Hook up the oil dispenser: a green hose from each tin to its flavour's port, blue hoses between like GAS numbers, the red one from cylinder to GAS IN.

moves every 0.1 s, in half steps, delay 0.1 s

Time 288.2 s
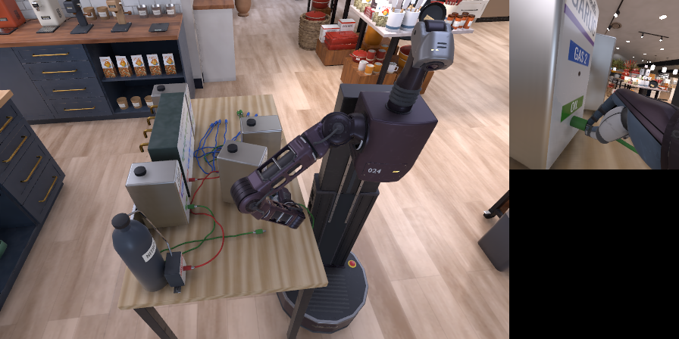C545 R516729436450571550526457587000t510531604i513546606m505537558r491535552l482534547e494660379

R507500497
R502500498
R498500498
R494500501
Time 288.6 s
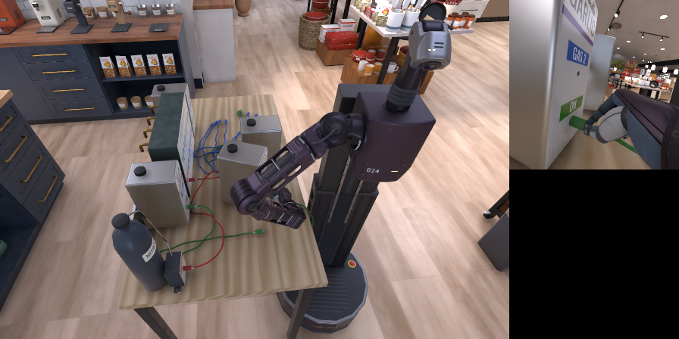C545 R517729436450571549525458587000t512531605i514546606m505537558r491535552l482534547e494661379

Rt502503498i501494498m500499501r500500501l500500501
R498500498t501495500i499505500m500499503r500500502
R500502498t501490500i499512499m500500504l500500501
R502502498t501489500i499513499r500500502l500500501
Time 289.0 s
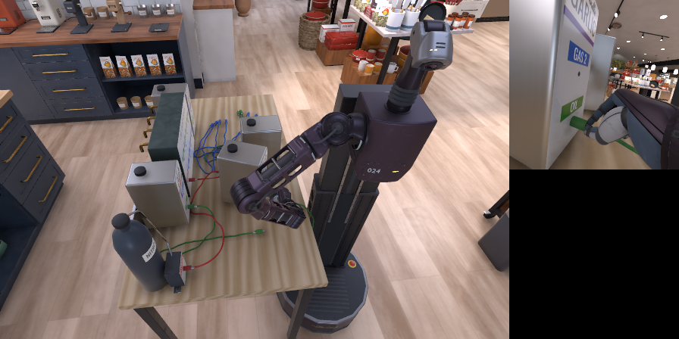C545 R516728436450571549525458587000t512530604i513548606m505536560r491535553l482534548e494660379

R506500499t500492500i499513498l500500501
R508498498i499506500l500500501
R508496498i500501500
R507492495r500499501
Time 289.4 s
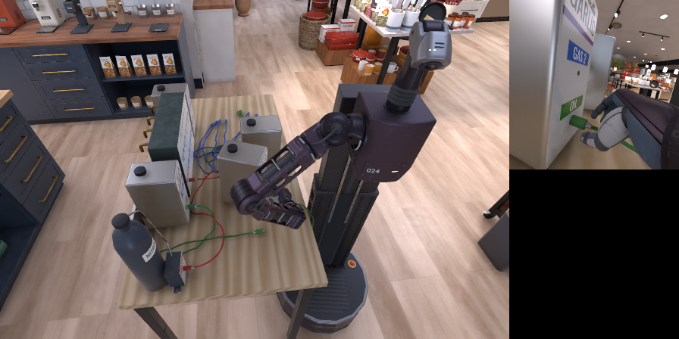C545 R517729435450571549525458587016t512520604i512561605m505537562r491535554l482534549e494661379

R511486492
R514482487e498490488
R519476484500504500500e498486488
R529470480501506496500
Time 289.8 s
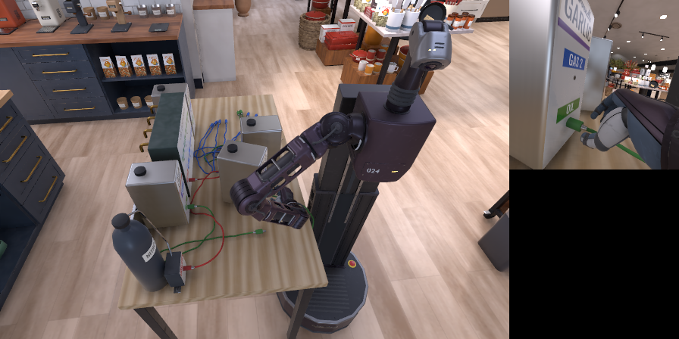C545 R519726434450572549525458587016t512520604i513559605m505537562r491534555l482534549e494660377

R537462481505510493500l500500501
R545456477506514491500
R551450478508518488500
R555448479510522486500l501499500
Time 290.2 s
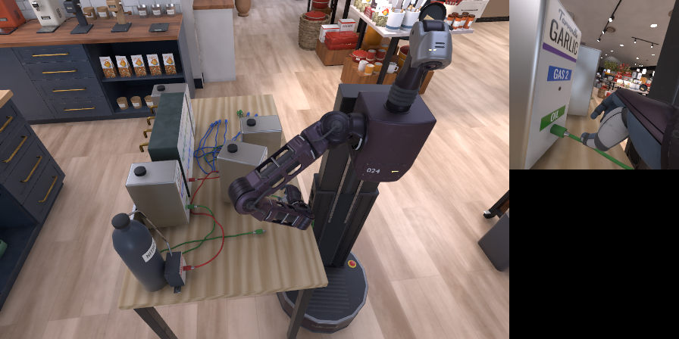C545 R527718429458573555530454584016t512520604i513559605m505537562r491534555l482534550e493656376

R553450482511522484500
R548456485511522484500
R541462490510520486500
R535468493508516486500
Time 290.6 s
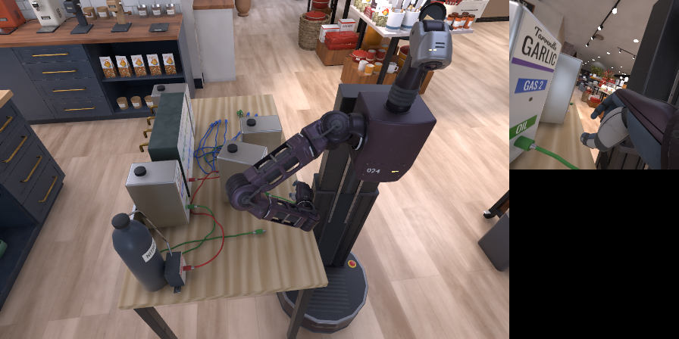C545 R537708426475572565536445575016t512520604i513559605m505537562r491534555l482533550e491652376

R526476495506512491500
R518484497505508493500
hold
R504496499
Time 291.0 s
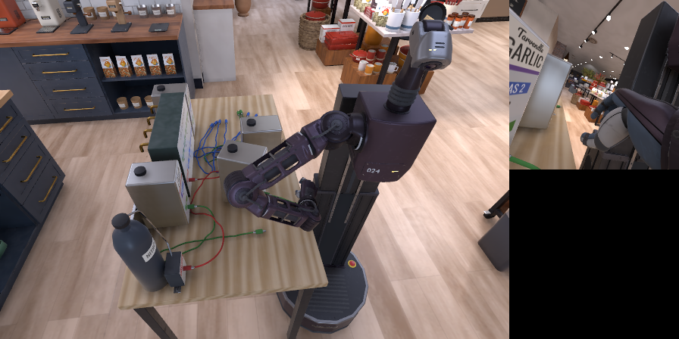C545 R542703425485571569538440570016t512520604i513559605m505537562r491534555l482533550e489650377

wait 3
R504500499
R517502493499508496500
R539502478496518491500e502498491
R565502457493532483500e502494487
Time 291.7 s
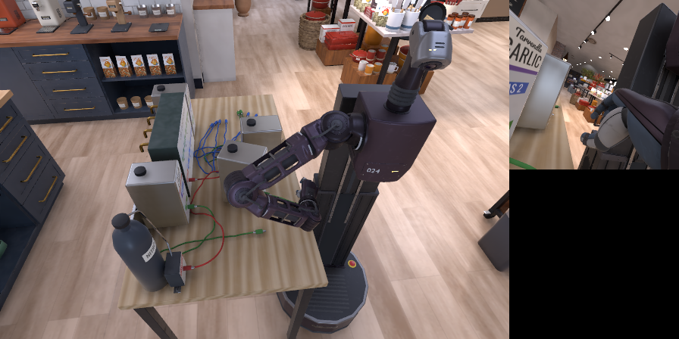C545 R543703425487571569538439570016t512520604i513559605m505537562r491534555l482533550e489650377

R593500431487546476500e502492487
R614496403482560469500e502492489
R629488367475572466500e500490490
R634474330467584464500e502486487
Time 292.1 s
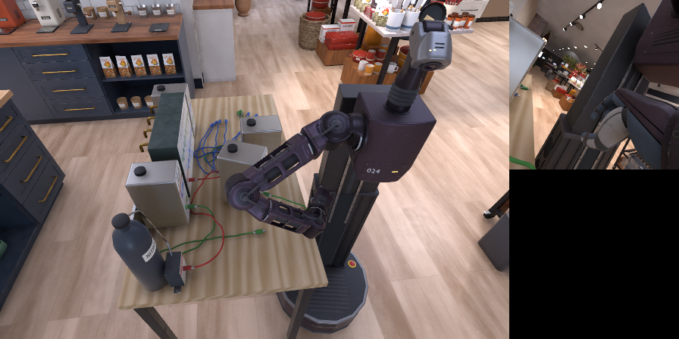C545 R561703412518576562548438562016t512520604i513559605m505537562r491534555l482533550e490649374

R627458292461592465500e502484487
R611440259455600468500e501482485
R582422236454604474500e503484485
R542408231456606482500e502484487
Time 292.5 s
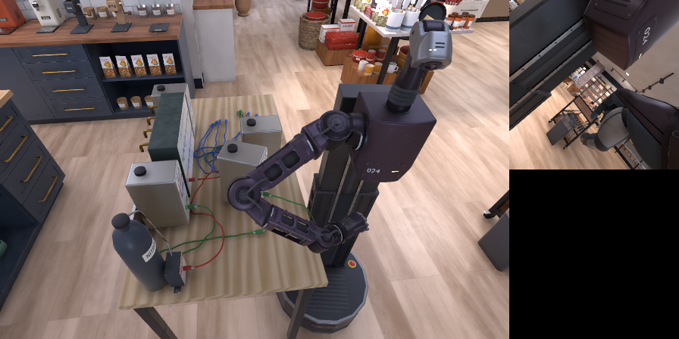C545 R588696370562577517566438542016t512520604i513559605m505537562r491534555l482533550e492646370

R504398236461604489500e500484490
R468394258471602497500e500486492
R440400292480594504500e502486491
R425408329492582510500e502488491
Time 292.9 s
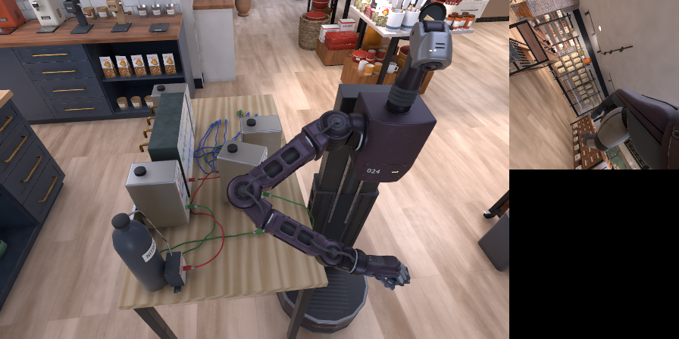C545 R590676316556569454579439506016t512520604i513559605m505537562r491534555l482533550e492642366

R420418369500570512500e502488491
R423436409511556514500e499492496
R431448440514546511500e501492496
R446460463516532511500e501492496
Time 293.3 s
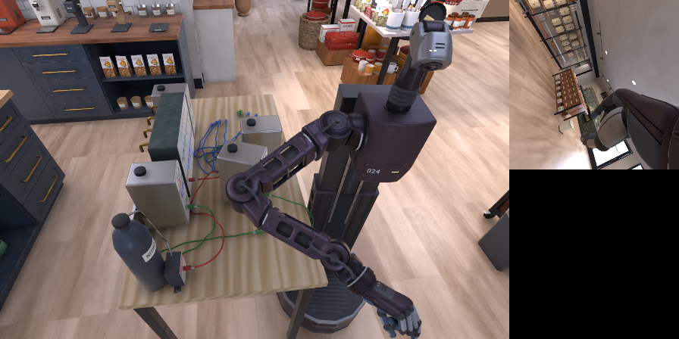C545 R573660287522572434577446466016t512520604i513559605m505537562r491534555l482533550e493638364

R459468479514522510500e501492496
R472478491512514508500e500494498
R485486497507508505500e498496500
Re500498500
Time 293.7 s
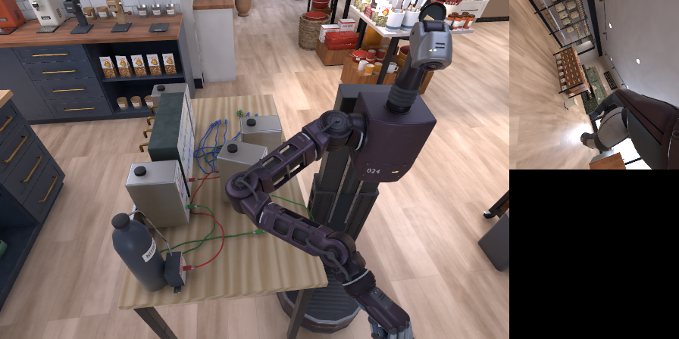C545 R563654281506580440573455448016t512520604i513559605m505537562r491534555l482533550e493636363

R500496500
hold
hold
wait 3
R505500503
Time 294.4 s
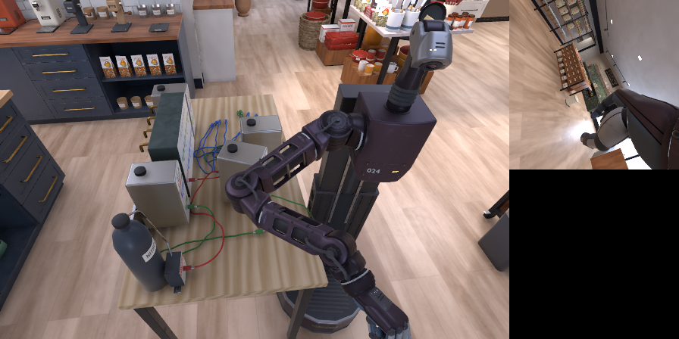C545 R562653281504580441572456447016t512520604i513559605m505537562r491534555l482533550e493636363

R505500505
hold
hold
hold
B499500500
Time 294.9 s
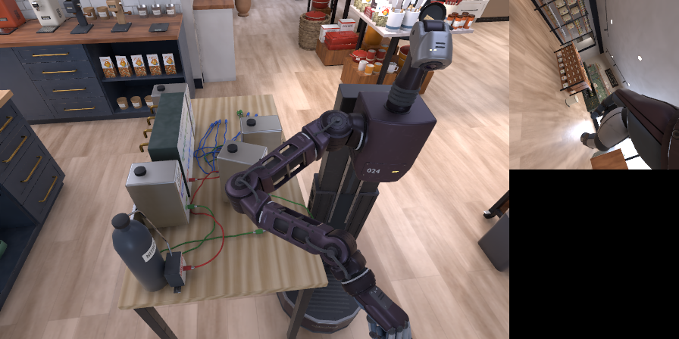C545 R562653281504580441572456447016t512520604i513559605m505537562r491534555l482533550e493636363

B495498498
B489496496
B481493493
R500496508 B474490490
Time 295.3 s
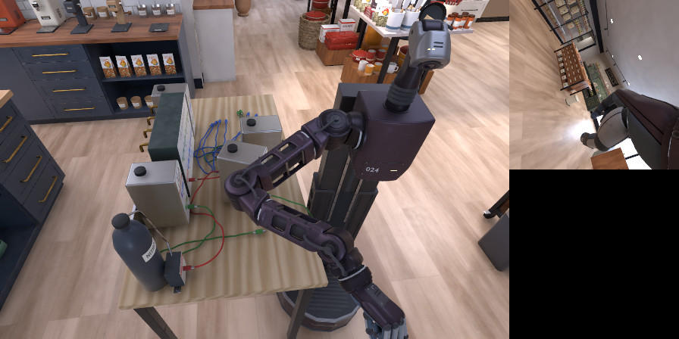C545 R561654284504580441572457446016t512520604i513559605m505537562r491534555l482533550e492636366

B468488488
B462486486
B456484484
B450482481
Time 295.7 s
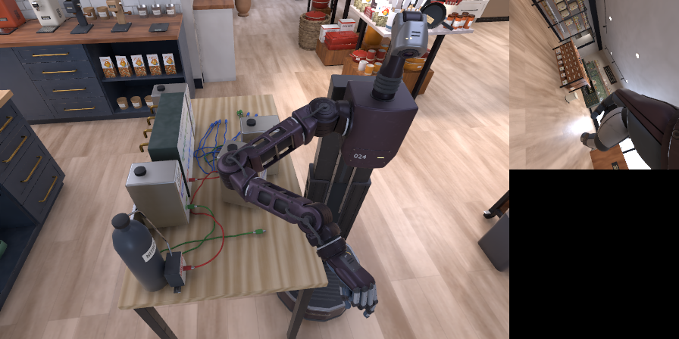C545 R551653301502580440570456443016t512520604i513559605m505537562r491534555l482533550e486636383

B446480480
B442479478
B439478477
B435477476
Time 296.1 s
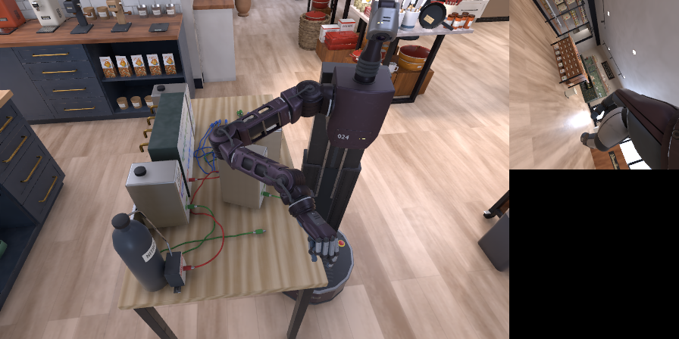C545 R536653329498580440566456439016t512520604i513559605m505537562r491534555l482533550e477636412

B433476476
B432476475
B431476474
B431476474
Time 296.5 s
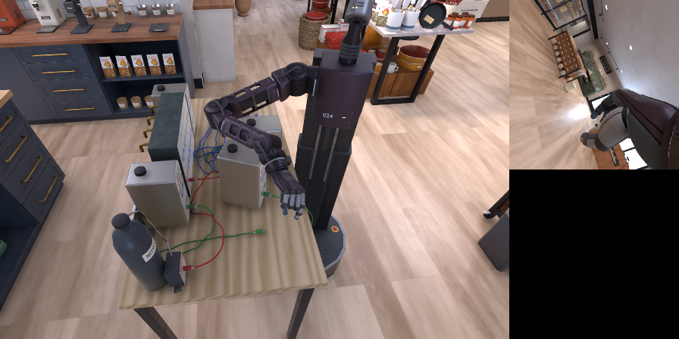C545 R521653363494580441562456434016t512520604i513559605m505537562r491534555l482533550e469636450

B432475474
B434476475
B436477476
B438478477
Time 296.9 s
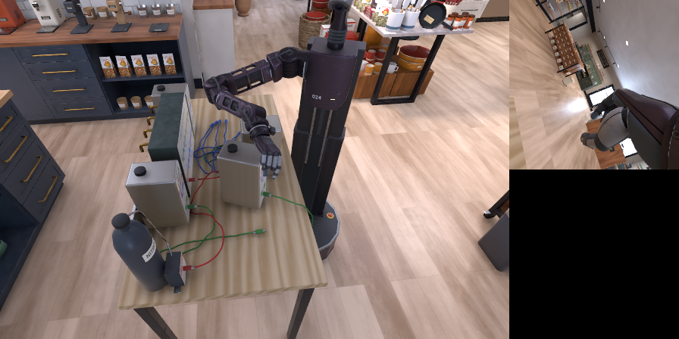C545 R509653399489580441556456430016t512520604i513559605m505537562r491534555l482533550e464636490

B442479479
B445480480
B451482482
B456484484
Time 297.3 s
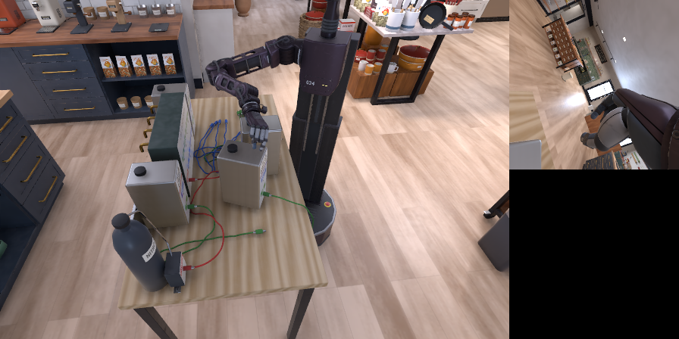C545 R501653430485580442552456427016t512520604i513559605m505537562r491534555l482533550e461636524

B461486485
B468488488
B475491490
B481493493
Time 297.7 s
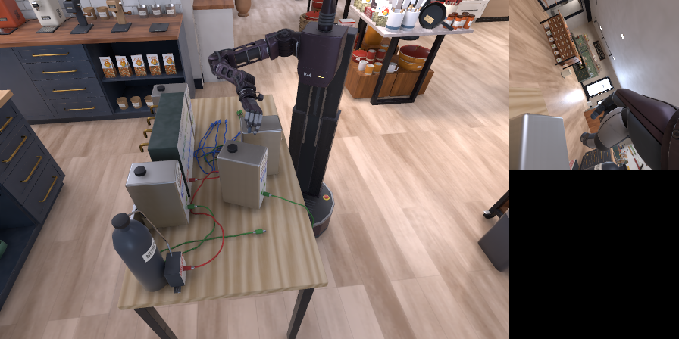C545 R497653450483580443549456425016t512520604i513559605m505537562r491534555l482533550e461636548

B488496496
hold
hold
hold
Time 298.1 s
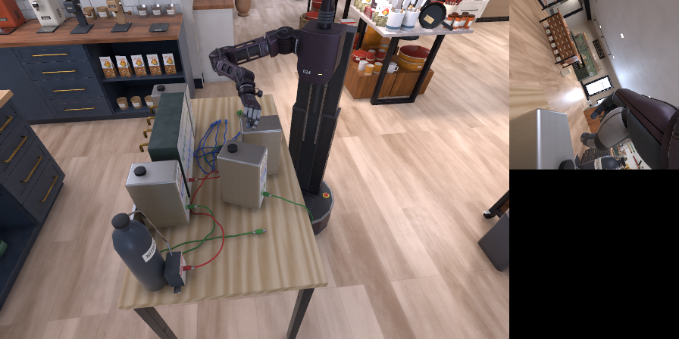C545 R496653455482580443548456424016t512520604i513559605m505537562r491534555l482533550e461636555

hold
hold
hold
hold
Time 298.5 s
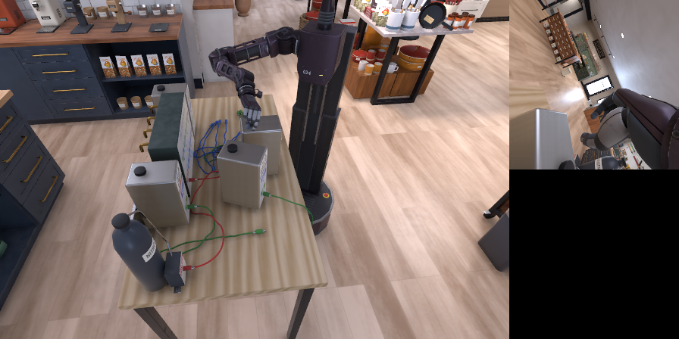C545 R496653454483580443548456424016t512520604i513559605m505537562r491534555l482533550e461636555

hold
hold
hold
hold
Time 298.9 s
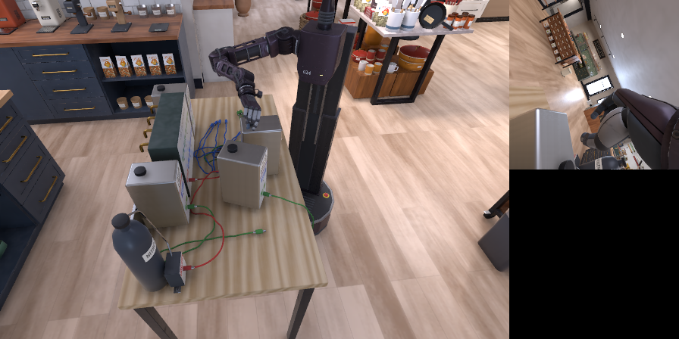C545 R496653454483580443548456424016t512520604i513559605m505537562r491534555l482533550e461636555

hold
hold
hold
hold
